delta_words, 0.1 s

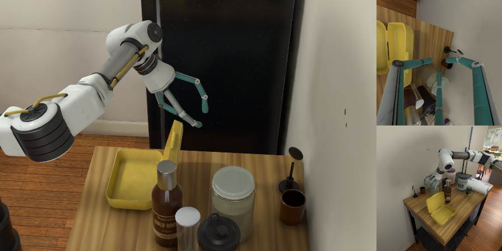R 22 1036 1261, 60 80 0, 74 -55 -40, 42, tips 0 -28 198, 23 13 198, -24 13 198. Base. Camera 1288, 0 64 76, 100 0 0

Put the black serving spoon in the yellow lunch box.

R right 52 down 23 away 4 tipaway 5 cw 7 tipright 8 open 4t500498501i502501501m498501501 B500500500
